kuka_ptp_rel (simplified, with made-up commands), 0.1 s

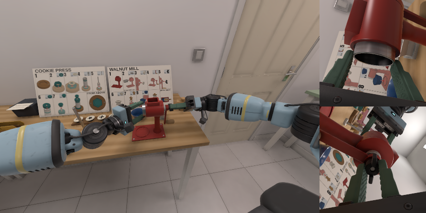R joints 116 60 -103 84 10 56 118, 582 -226 150, 19 98 -1, -70 14 70, 19. L joints 123 24 -109 99 -31 -22 -138, 609 -83 149, 56 -82 -8, -13 2 -99, 58. Torso joints 390. Base. Camera 204 -29 433, 78 -28 -55, -34 -94 0

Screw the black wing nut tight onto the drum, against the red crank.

R: PTP_REL {A1 -0.08, A2 -0.01, A3 0.08, A4 -0.02, A5 0.15, A6 0.06, A7 0.02}
R: GRIP(0.0)
L: GRIP(48.3)
